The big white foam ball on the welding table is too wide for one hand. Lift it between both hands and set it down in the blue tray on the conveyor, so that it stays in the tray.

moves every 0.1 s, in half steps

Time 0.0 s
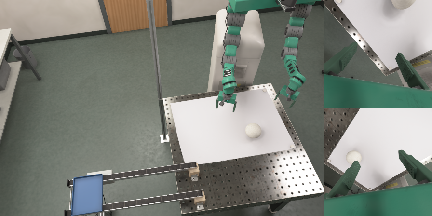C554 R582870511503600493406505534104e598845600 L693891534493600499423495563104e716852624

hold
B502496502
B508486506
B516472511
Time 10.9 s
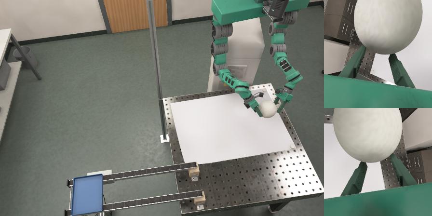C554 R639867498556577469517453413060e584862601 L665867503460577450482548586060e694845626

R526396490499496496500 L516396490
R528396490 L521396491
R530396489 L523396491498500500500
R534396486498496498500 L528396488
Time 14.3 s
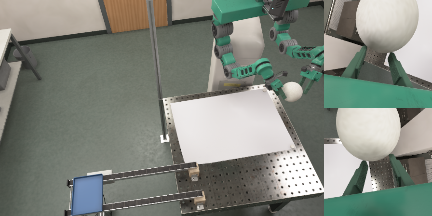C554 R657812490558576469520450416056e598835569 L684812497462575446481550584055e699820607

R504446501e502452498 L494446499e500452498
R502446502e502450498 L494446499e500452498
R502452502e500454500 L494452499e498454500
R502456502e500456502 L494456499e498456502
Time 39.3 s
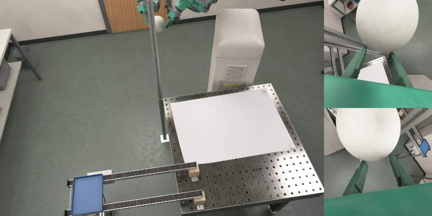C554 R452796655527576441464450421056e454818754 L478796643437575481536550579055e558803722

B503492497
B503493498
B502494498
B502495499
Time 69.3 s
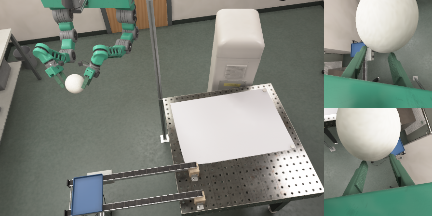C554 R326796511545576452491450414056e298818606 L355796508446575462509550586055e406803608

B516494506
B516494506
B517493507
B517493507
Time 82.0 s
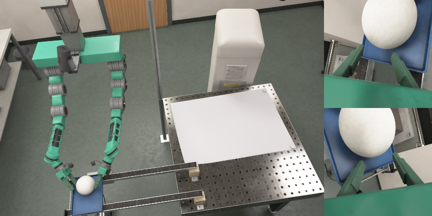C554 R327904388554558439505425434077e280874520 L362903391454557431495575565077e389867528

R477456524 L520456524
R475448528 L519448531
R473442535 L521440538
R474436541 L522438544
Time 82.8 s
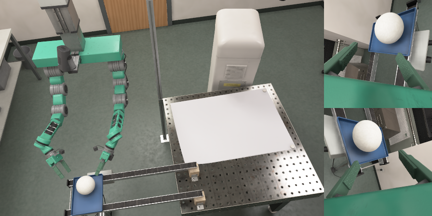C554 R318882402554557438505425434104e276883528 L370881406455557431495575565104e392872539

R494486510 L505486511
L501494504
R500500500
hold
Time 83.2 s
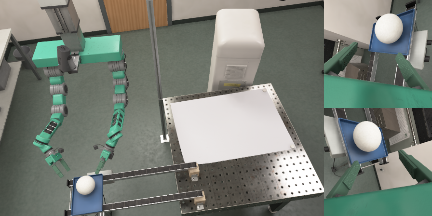C554 R317881403554558439505425434104e276883528 L370880407455557431495575566104e393872540

hold
hold
hold
hold
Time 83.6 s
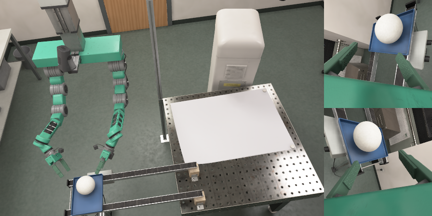C554 R317881403554558439505425434104e276883528 L370880407454557432496575566104e393872540

hold
hold
hold
hold
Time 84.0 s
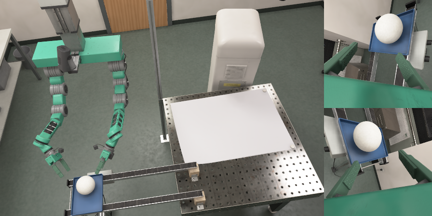C554 R317881403554558439505425434104e276883528 L370880407454557432496575566104e393872540

done
